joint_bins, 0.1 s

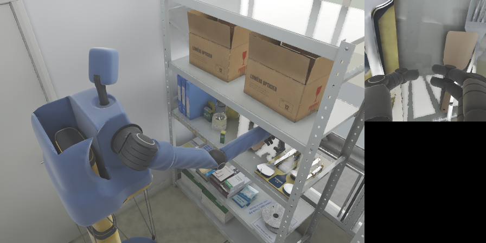R joints 51 0 10 56 16 -110 -110, 1024 -282 1043, -3 23 -97, 4 97 23, 24, tips 0 -24 159, 15 23 161, -15 22 160. Torso joints 931. Base. Camera -279 -1053 2371, 46 64 -62, 80 -60 -3

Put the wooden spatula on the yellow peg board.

135 124 137 114 128 135 129 41 128 128 128 128 128 128 128 128 128 128 128 128 128
